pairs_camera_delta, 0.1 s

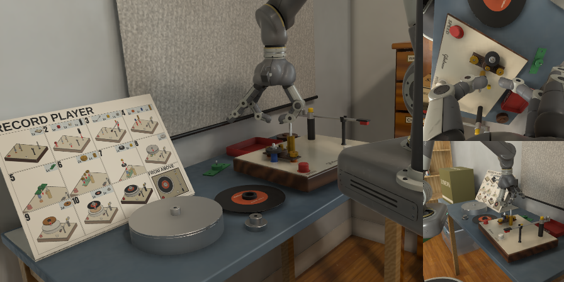R 176 -53 1118, 4 96 27, -89 -8 44, 20, tips 0 -24 158, 30 120 161, 0 20 159, -30 124 158. Base. Camera 390, -9 -97 -24

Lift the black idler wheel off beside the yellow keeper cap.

position x=-6 y=+27 z=-9 rotation rx=-0.3 ry=+0.2 rz=+0.1 grip=+2 thumb thumb_x=+0 thumb_y=-1 thumb_z=+1 index index_x=+0 index_y=+4 index_z=-4 middle middle_x=+0 middle_y=+2 middle_z=+1 ring ring_x=+0 ring_y=+1 ring_z=-1 | base forward=+0 left=+0 turn_left=+0.0
